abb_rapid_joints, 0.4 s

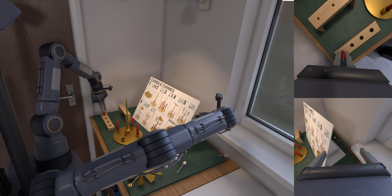R joints 8 60 27 37 9 60 -70, 747 -85 223, 38 75 -54, 89 -46 0, 110. L joints 35 18 -6 99 -2 49 -84, 385 463 75, 14 -14 -98, -68 -73 0, 13. Torso joints 498. Base. Camera 133 -667 717, 40 80 -44, 90 -44 2
T_ROB_R: MoveAbsJ [8.4,60.2,27.1,37.2,8.9,59.7,-69.9], vmax, fine, tool0;
T_ROB_R: g_MoveTo 110.0;
T_ROB_L: MoveAbsJ [35.1,17.6,-6.2,99.4,-2.1,48.9,-84.0], vmax, fine, tool0;
T_ROB_L: g_MoveTo 12.5;
Set_torso [497.9];
Set_base [0.0,0.0,0.0];

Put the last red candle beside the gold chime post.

T_ROB_L: MoveAbsJ [33.2,13.0,-6.0,97.6,-3.2,55.3,-81.7], vmax, fine, tool0;
T_ROB_L: g_MoveTo 8.6;
Set_base [-0.1,-0.2,0.0];
